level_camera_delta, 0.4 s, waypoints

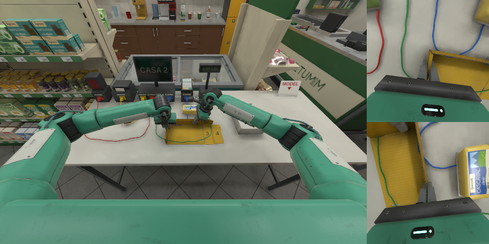R 69 574 479, -37 93 0, 0 0 100, 1. L -93 574 442, 1 98 18, 100 -1 1, 6. Base. Head 0 50. Camera 598, 0 77 64, 100 0 0

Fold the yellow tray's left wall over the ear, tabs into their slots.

R508481500500501500529 L498501500500500500499 B500500500
